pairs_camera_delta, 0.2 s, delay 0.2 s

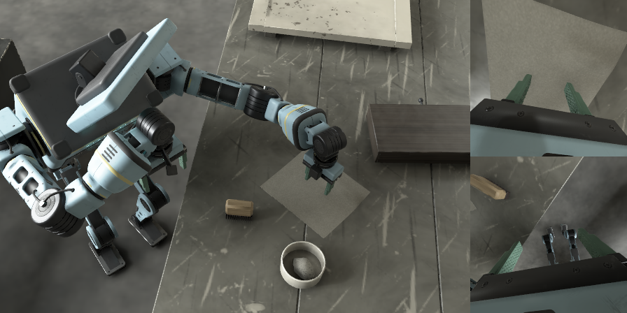R -190 51 1380, -1 59 81, -77 51 -38, 110. L 253 82 1565, -2 59 81, 71 58 -40, 66. Camera 1347, 1 -59 -80

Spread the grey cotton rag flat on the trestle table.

R: position x=+0 y=+0 z=+0 | L: position x=+1 y=+13 z=+14 rotation rx=+0.0 ry=+0.5 rz=+0.6
